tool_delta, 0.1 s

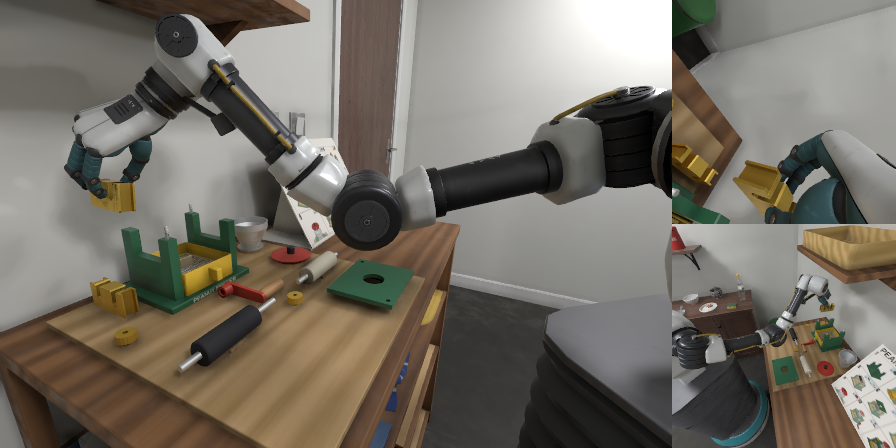R -332 90 470, -46 80 38, -56 7 -83, 18, tips 16 31 124, 23 65 125, 6 64 126, -10 42 56, -22 42 51. Base. Camera 303, 1 29 96, 100 -2 0

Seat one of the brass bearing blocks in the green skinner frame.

R494453493494501503486t501527490i498485495m500486494r500500501l500500500 B500500500
